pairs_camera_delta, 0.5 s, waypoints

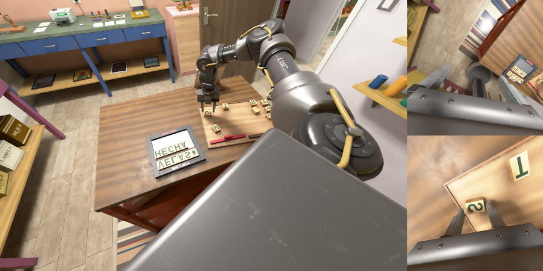R 25 -143 841, 1 61 79, 100 3 -3, 49. L -548 -20 245, 1 61 79, 73 -55 41, 110. Base. Head -43 53. Camera 1491, -1 -61 -79

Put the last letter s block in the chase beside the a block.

R: position x=+0 y=+10 z=+14 grip=-13 | L: position x=+0 y=+0 z=+0 rotation rx=-0.3 ry=+0.2 rz=+0.2 | base forward=+0 left=+0 turn_left=+0.0
